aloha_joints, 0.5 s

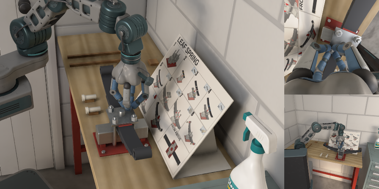R joints -7 86 37 64 -1 79 150, 316 -447 129, 0 0 -100, -66 75 0, 12, tips 0 -15 158, 16 0 157, 0 16 158, -17 0 157. Torso joints 573. Base. Camera -388 -1307 913, 55 62 -56, 77 -64 5
[-0.120, 1.504, 0.650, 1.119, -0.015, 1.372, 2.623, 0.07, 0.000, -0.015, 0.158, 0.016, 0.000, 0.157, 0.000, 0.016, 0.158, -0.017, 0.000, 0.157, 0.573, 0.000, 0.000, 0.000]

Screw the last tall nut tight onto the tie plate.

[-0.110, 1.493, 0.641, 1.097, -0.021, 1.403, 2.045, 0.13, 0.000, -0.020, 0.158, 0.020, 0.000, 0.158, 0.000, 0.020, 0.158, -0.022, 0.000, 0.158, 0.571, 0.000, 0.000, 0.000]
